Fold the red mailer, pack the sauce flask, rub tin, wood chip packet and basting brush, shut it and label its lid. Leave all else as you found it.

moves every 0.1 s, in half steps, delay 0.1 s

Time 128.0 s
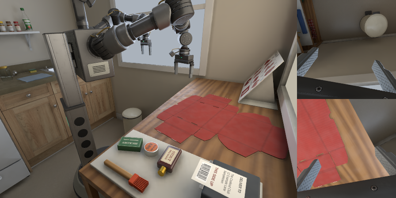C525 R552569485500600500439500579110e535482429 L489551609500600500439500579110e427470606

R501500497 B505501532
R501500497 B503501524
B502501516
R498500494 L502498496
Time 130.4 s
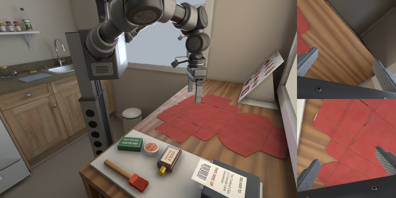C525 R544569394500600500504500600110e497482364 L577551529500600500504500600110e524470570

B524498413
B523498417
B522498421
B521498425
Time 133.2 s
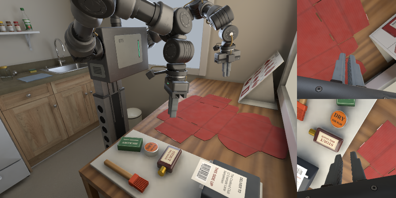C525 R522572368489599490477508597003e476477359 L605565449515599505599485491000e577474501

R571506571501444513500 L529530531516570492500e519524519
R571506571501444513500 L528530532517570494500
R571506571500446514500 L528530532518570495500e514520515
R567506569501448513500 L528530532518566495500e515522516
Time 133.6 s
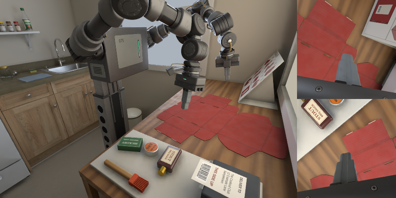C525 R534573381485598486446504584000e490477371 L610570454522597507585485450000e579478503

R546502546501464509500 L518522521514544496500
L508508509
R499500498
hold
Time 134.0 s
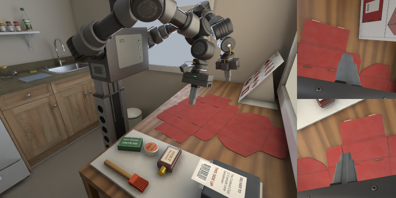C525 R542574389483597483430500571000e500479385 L614574458526596509569488429000e581481505

hold
hold
hold
R502498503 L502500503
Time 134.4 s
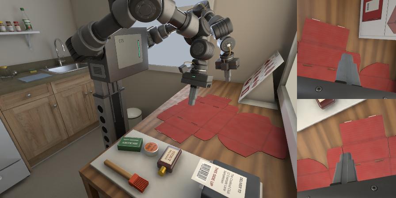C525 R542574388483597483430500571000e500479385 L613574458526596509570488429000e581481505

hold
hold
R500500500
L501500502
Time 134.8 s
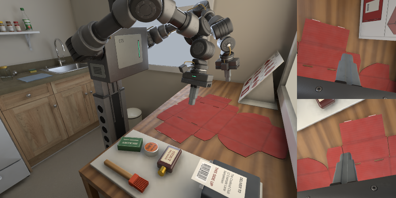C525 R542574389483597483430500571000e500479385 L613574458526596509570488429000e581481506

hold
R501518490500502500500 L507516496500498500500
R503554472499508503500 L523552483499494498500
R506586454499514503500 L538586474500490496500e515582460
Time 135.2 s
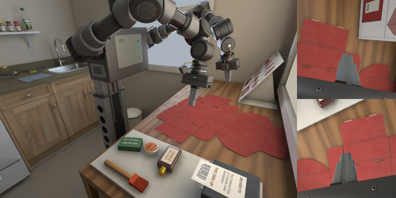C525 R542576388483597483430500572000e500479385 L614575458526596509570488430000e581481505

R508602442498516504500 L546602468500486493500
R510602449497514502500 L540604470498486494500
R508604464497514502500 L528604477497488492500e502598463
R504592481498512501500e517588501 L515592486498492494500e500592469
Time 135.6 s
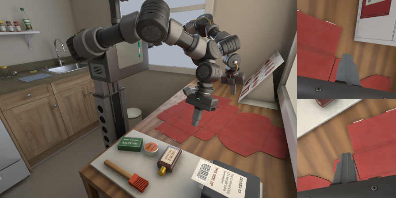C525 R544598377478596484439499580000e505499383 L623598451529595511576484437000e583503494

R501566494e511566502 L504566495500496496500
R502540499 L501540497
R501524502499500498500 L497524499
R501512502 L497514499
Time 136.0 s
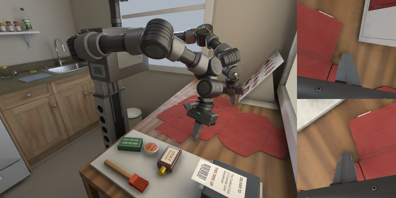C525 R544608376477596484442499581000e507508383 L624608451530595511577483439000e583511492

R499506503
hold
hold
R504504507 L494506494
R509504511 L490506492
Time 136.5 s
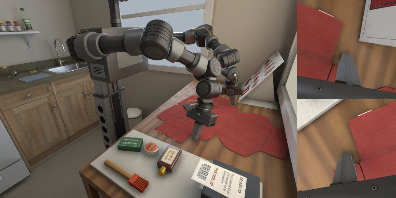C525 R544609376478596484442501581000e507509384 L624608451531594511577482439000e583512491

R514504515 L489504490
R514504515 L488506489
R513504513
R508502509
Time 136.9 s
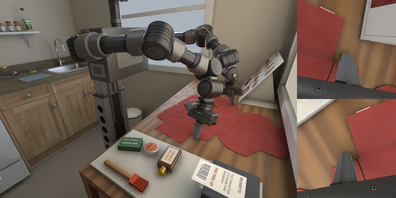C525 R546609378477596483442500581000e509510387 L623608450531594512577482439000e582512491

R507498507
R507494507
R509488506
R510482508
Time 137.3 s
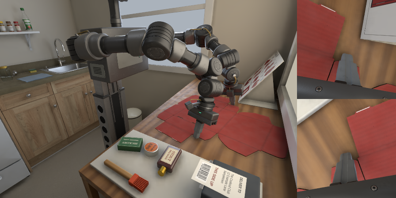C525 R546608378477596483442500581000e509510387 L623608450531594512577482439000e582512491

R511478510
R512476511
R513476513
R515476516
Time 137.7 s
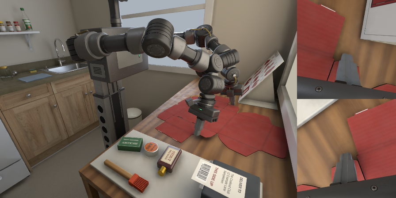C525 R547604378477596483442500582000e509507388 L623608450531594512577482439000e582512491

R518474517504500495500
R520474520507498493500
R528470525508498490500
R535468532510498489500
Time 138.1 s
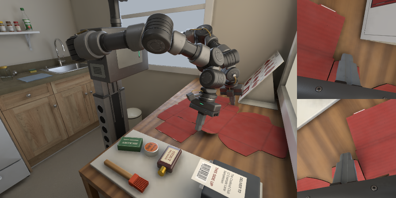C525 R549598380479596484442500581000e508503388 L623608450531594512577482439000e582513490

R553468549514494484500
R567474564516488480500
R578498574518482479500
R576520568517480482500
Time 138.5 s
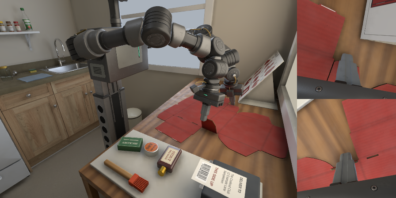C525 R557592388488599490439500579000e509500389 L622608450531594512577482439000e582512490

R559544552515486483500
R541560535514492484500
R519560514510496489500
R507550503507498493500
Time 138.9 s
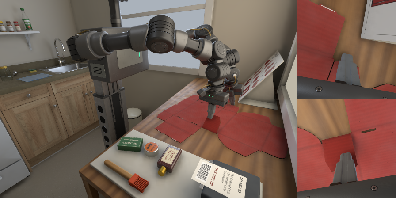C525 R569599399499600500431500573000e511507393 L622608450531594511577482439000e582512491

R501532497502500496500
R499522498
R500518500
R500518500
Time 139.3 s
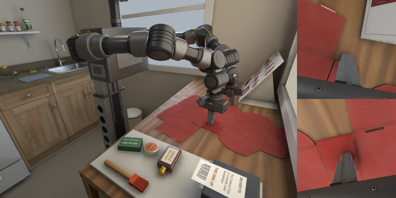C525 R570607400502600502431500572000e511512391 L622608450531594512577482439000e582512491

R500518500
hold
hold
L495504492499500503500
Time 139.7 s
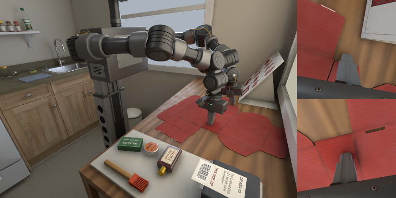C525 R570607400503600502431500572000e511513391 L622608450531594511577482439000e582513490

L490504488
L489504486
L486504485
L486500485
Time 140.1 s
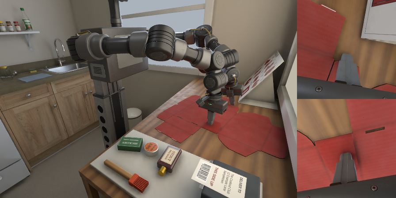C525 R570607400503600502431500572000e511513391 L622608450532594512577482439000e582513490

L488496484
R503518501 L490488485
L490484485
L488480481
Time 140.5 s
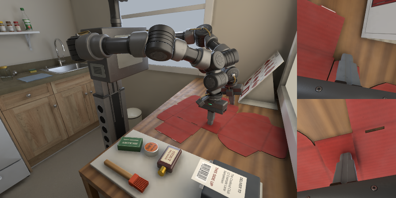C525 R569607400503600502431500572000e511513391 L622606449532594512577482439000e582511490

L487480480
L484478479
L483478477
L481480474494502506500
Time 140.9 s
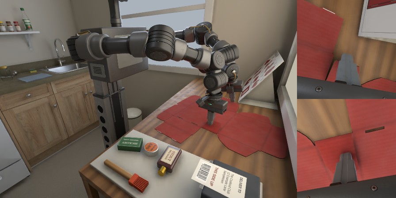C525 R569607400503600502431500572000e511513391 L621601449532594513577482439000e582508490

L477480472493502507500
L471476466490504511500
L464472459487506513500
L446474442485510517500
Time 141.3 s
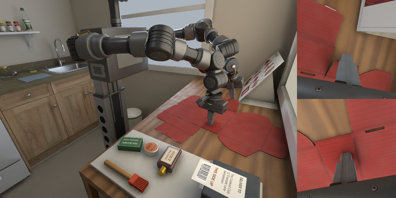C525 R569607400503600502431500572000e511513391 L618595446530595509577482439000e582505491

L431482425481516519500e498478504
L433496424482522516500
L433516429482524516500
L447544446485518517500
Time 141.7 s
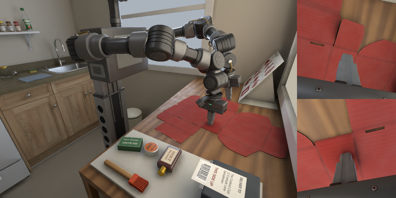C525 R569607400503600503431500572000e511513391 L605592432520598495571482432000e581501491

L465562463486512516500
L486564483489506512500
L498554494
L505534497
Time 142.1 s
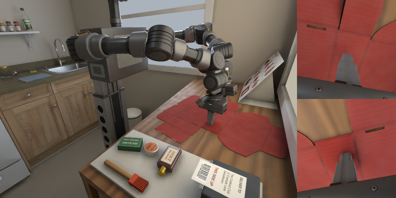C525 R569607400503600503431500572000e511513391 L598604426510598485568482429000e583511491

L503522498499500503500
L503514498
L503514501
L503512498500500500500
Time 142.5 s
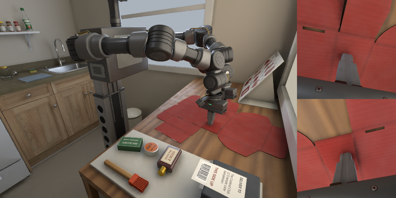C525 R569607400503600503431500572000e511513391 L598607426509598485568483429000e583513491

hold
hold
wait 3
L504504495
hold
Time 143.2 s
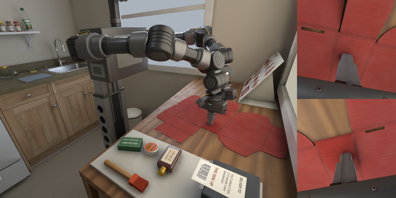C525 R569607400503600503431500572000e511513391 L598608426509598485568483429000e583514491

hold
hold
L504464500504496495500
L510428505511492491500e489442486
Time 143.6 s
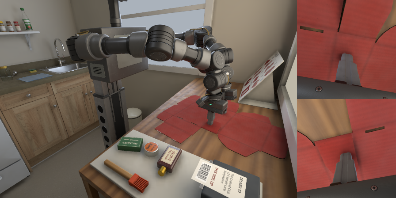C525 R569607400503600503431500572000e511513391 L598608426510598485568483429000e582512490

L531422523514488489500e489434490
L551450546516488488500
L570482562514488489500
L578506571514488489500
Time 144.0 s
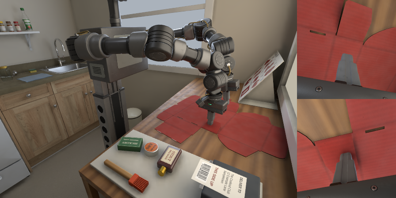C525 R569607400503600503431500572000e511513391 L604594432519598495572483433000e582503491

L581516574514488489500
L576522570515490486500
L562540556513490487500
L545558540512490490500
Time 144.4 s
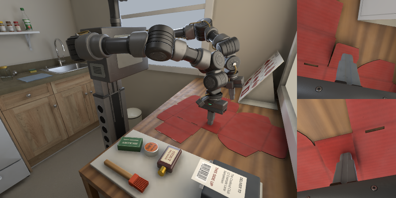C525 R569607400503600503431500572000e511513391 L619597446527596506576483437000e583506494

L523560518508494495500
L509546504
L502532496
L501522497
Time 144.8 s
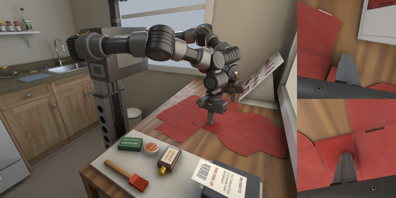C525 R569607400503600503431500572000e511513391 L623607450530595511577483439000e583513491

hold
hold
L498506494
L494506490
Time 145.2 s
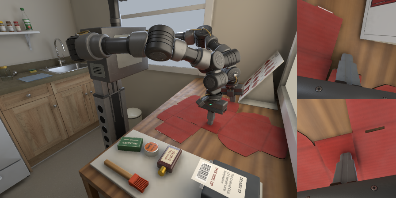C525 R569607400503600503431500572000e511513391 L623608450530595511577482439000e583513491

L489506486
L485506481e495496489
L483506480e495494489
L482506479
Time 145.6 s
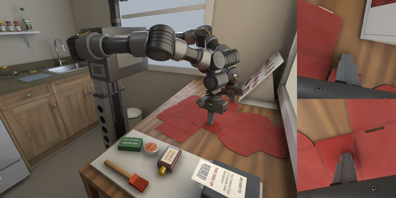C525 R569607399502600502431500572000e511513391 L623608450531594512577482439000e582513490

R503518501 L483504477
L487500480
L488494481
L488490481
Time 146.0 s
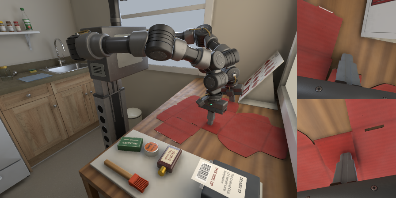C525 R569607399502600502431500572000e511512391 L622607449531594512577482439000e582512489

R502518503 L488486481
R503518505 L488484481
L488482481
L489482483
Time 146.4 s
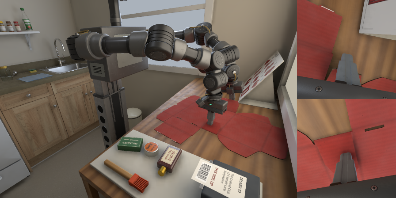C525 R569607399503600502431501572000e511512391 L620602447531594512577483439000e582509489

R502518503 L488480481497500502500
L488478481493500504500
L483474477493502507500
L478468473491504508500
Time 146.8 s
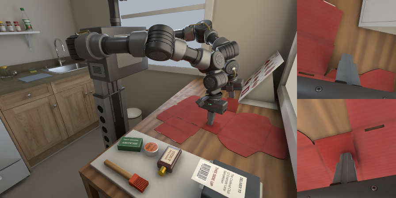C525 R569607399503600502431500572000e511512391 L617598444528596508577482439000e582505490

R502518503 L461466458488508510500
L447470443485514514500
L434492430484520515500e495490496
L432518427482524516500e495508489
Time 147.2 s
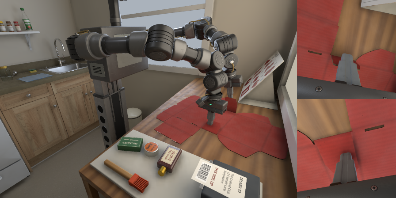C525 R569607399503600502431500572000e511512391 L608592436522598499574482435000e582502491

L444548441485520517500
L465564460486512516500
L486564483490504511500
L501552494493502507500
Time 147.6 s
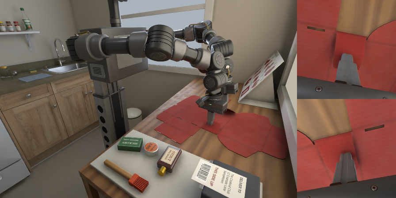C525 R569607399503600502431500572000e511513391 L598602425511598486568483429000e582509490

L506536501
L506524501
L504518500
L504518500
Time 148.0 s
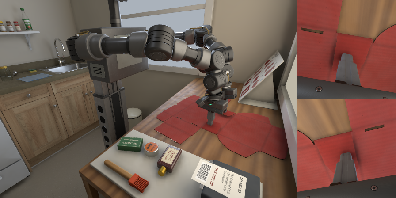C525 R569607399503600502431501572000e511513391 L598606425509598485568482429000e582513491

L504518500
hold
hold
R497472507499502506500 L502472506507496500500
R488430510495504510500 L496430517513494499500
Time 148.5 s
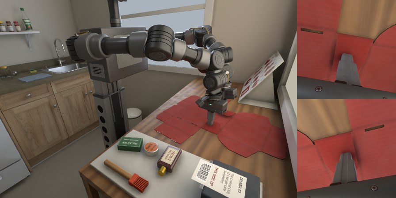C525 R569607399503600502431501572000e511512391 L598607425509598484568482429000e582512491

R460404511490506511500 L492404543516492495500
R424414515490506511500 L483414575516492495500e506426536
R394442513492506510500 L482444602516492495500
R384474512493504512500e461454442 L483476615517492496500
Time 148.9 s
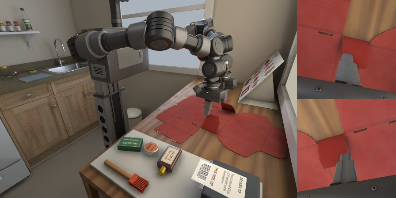C525 R560591402496600496434500575000e506498385 L596591436513599495571487431000e584498497

R381500514491504513500e467462455 L485504621515492498500
R381510519491506513500e475472468 L485514621515492498500e514474562
R380518524491506513500e481492474 L479520623515492498500e511478555
R377524526491506513500e487504480 L476522622517492496500e511490550
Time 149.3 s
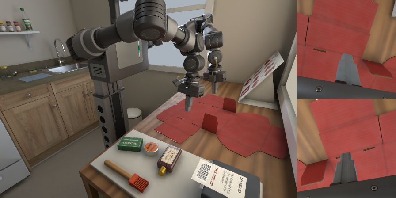C525 R537590405489599491437500577000e501493378 L593591459515599506575492434000e587494510

R379528525493506512500e495494496 L474526619518494498500
R385534524493506512500e502500503 L478532614518494498500
R404550521493506512500 L480550596515492498500
R429566519492504510500 L483566570512494497500
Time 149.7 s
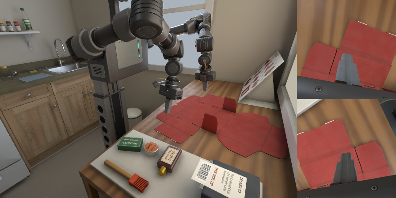C525 R516595409483598487439500579000e500492377 L589595480516597516577497436000e589495518

R460562511 L489562538
R484546505 L495546510503498501500
R498528501 L497528499
R501518502 L498518497
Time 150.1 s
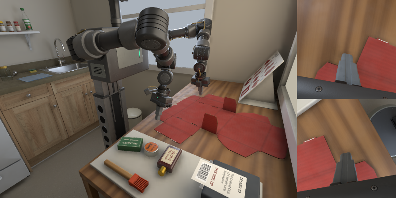C525 R506607412478596484441500580000e504503379 L586607489517596522579500439000e591504519

R501510502
hold
hold
R508502509 L491506494
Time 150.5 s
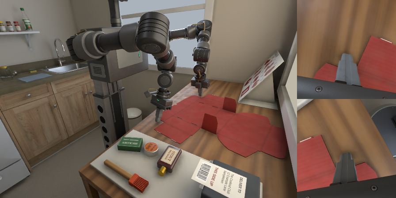C525 R506609412478596484441500580000e504504379 L586608489517596522579500439000e591505518

R515504516 L485506488
R518504521 L483508487
R517504520 L485508488
R513504513
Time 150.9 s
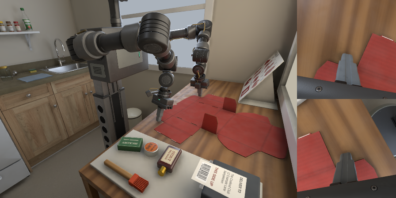C525 R508609415478596483441500580000e506505382 L585608488518596522579499439000e590505516

R510502508
R510498508
R510494508
R510488508
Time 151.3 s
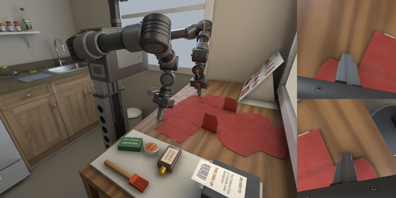C525 R509608415477596483441500580000e506504383 L585608488518596523579499439000e590505516

R510482508
R511478510503500498500
R513476513
R514476515e499474506
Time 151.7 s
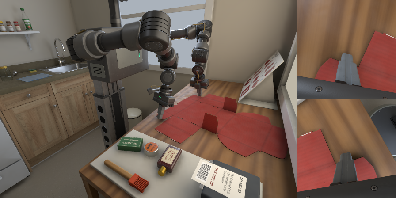C525 R509606415477596483441500580000e506502383 L585608488518596523579499439000e590505515

R517476515
R519474519506500494500
R523474521506500491500
R529470527510500489500
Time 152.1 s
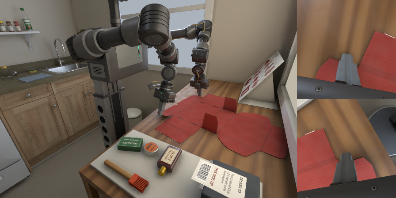C525 R510601416477596483441500580000e506498384 L585608488518596523579499439000e590505515

R537468536511500488500
R554468551514496484500
R568476566516488480500
R578498574518482479500e514500529
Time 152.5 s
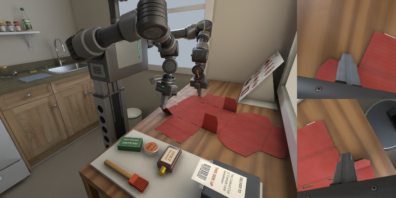C525 R518592423485598489439500579000e505492386 L584608488518596523579499439000e590505515

R575520569518480479500e518518529
R559542552515486483500
R539558535514492484500
R519560514510498489500
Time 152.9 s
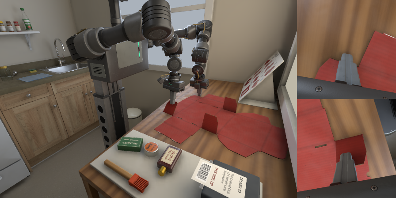C525 R531598436498600498431500572000e509499390 L584608488517596522579500439000e590505516

R505550504507500493500
R500532500
R499520498
R501516497
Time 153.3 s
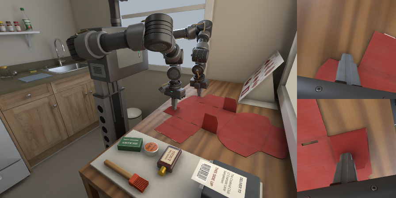C525 R532606437502600503430500572000e509505388 L584608488517596522579500439000e590505516

R501518497
R501518497
R501518497500500500500
hold
